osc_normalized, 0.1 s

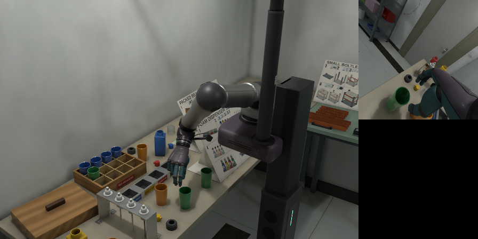R 203 325 134, -8 19 -98, -38 90 20, 56, tips 15 11 125, 24 82 125, 6 82 125, -10 41 66, -21 39 59. Base. Camera -637 1313 1026, 59 -68 -43, -76 -65 0

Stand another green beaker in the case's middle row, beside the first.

[-0.003, -0.002, -0.005, 0.000, 0.000, 0.000, -0.18, 0.000, 0.000, 0.000, 0.000, 0.000, 0.000, 0.000, 0.000, 0.000, 0.000, 0.000, 0.000, 0.000, 0.000, 0.000, 0.000, 0.000, 0.000]
